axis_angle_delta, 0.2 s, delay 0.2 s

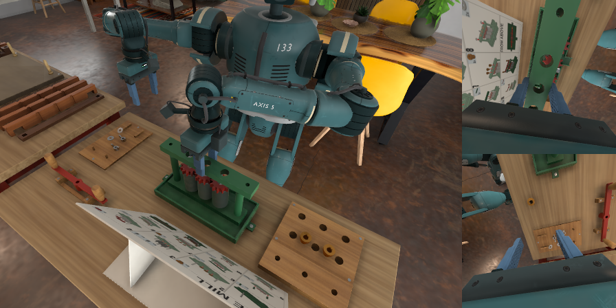R 313 -306 1028, 0 0 -100, 99 -17 0, 67. L 491 -6 1027, 0 0 -100, -99 17 0, 40. Base. Camera 846 181 1475, -66 -24 -72, -38 92 5

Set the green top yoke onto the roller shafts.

right position: -0.1 0.0 0.0
left position: -1.3 -0.8 0.4; rotation: -0.30 -0.91 0.28 0.1; gripper: 3.0
base: 0.0 0.0 0.0
